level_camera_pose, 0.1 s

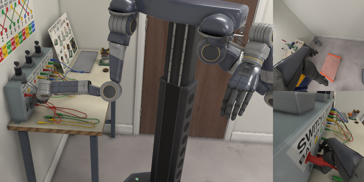R -497 839 1264, -52 86 2, 4 0 100, 9, tips 17 29 107, 19 62 109, 7 44 65, -10 42 57, -22 41 52. L 320 480 765, 0 100 0, 58 0 81, 96, tips 15 12 123, 21 -106 124, 4 -106 125, -13 -107 122, -28 -104 102. Base. Camera 885, 2 50 87, 100 -5 0
R376710566448586502504500600009t500500500i500500500m500500500r500500500l500500500 L580620441500600500558500581096t500500500i500500500m500500500r500500500l500500500 B500500500

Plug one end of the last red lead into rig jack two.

R376710566449586502504500600008t501502500i500502500m500500506r500499504l500499504
